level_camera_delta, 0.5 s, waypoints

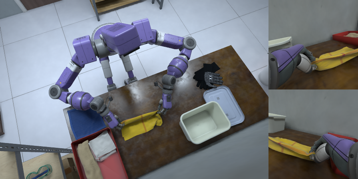R -84 1153 192, 50 86 -6, 34 -26 -90, 0, tips 16 41 123, 24 55 125, 7 55 124, -10 43 56. L 166 1154 279, -36 86 -36, -29 26 92, 0, tips 16 -43 122, 23 -56 125, 6 -55 124, -10 -44 56. Base. Camera 1200, 0 94 35, 100 0 0

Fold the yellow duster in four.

R486519542494502505500t500510496i499496498m499496498r500499501 L485519542499498492500t501493498i499505498m499504498r500500500 B500500500
